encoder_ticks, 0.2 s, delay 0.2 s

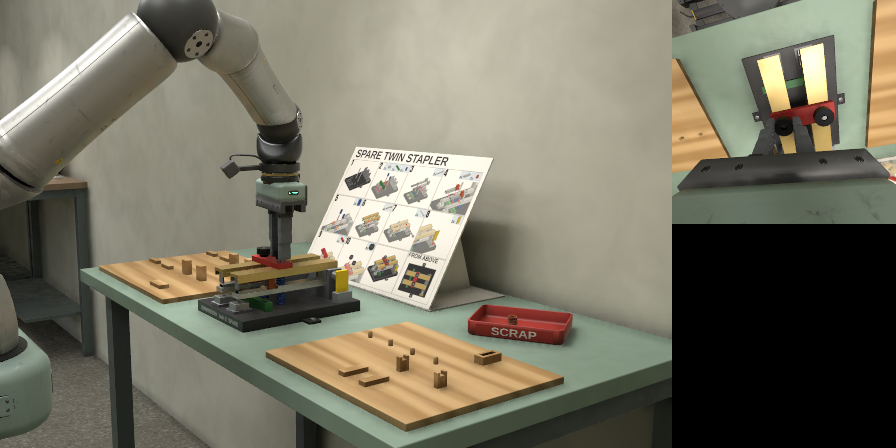R joints 32 46 61 97 -44 64 -130, 566 84 114, 0 0 -100, 14 99 0, 24. Torso joints 486. Base. Camera -118 -1070 373, 56 81 -16, 82 -57 0
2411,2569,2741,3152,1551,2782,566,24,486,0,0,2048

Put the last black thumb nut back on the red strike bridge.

2349,2506,2622,3152,1651,2728,1019,0,486,0,0,2048
